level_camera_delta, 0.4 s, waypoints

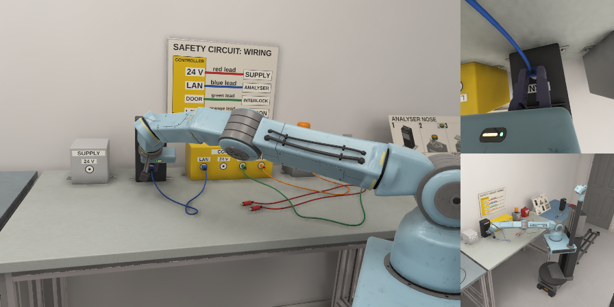R -239 352 1104, -16 79 60, -97 -1 -25, 14. Base. Camera 1230, 1 25 97, 100 -6 0

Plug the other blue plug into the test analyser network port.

R501500507501500500491 B500500500
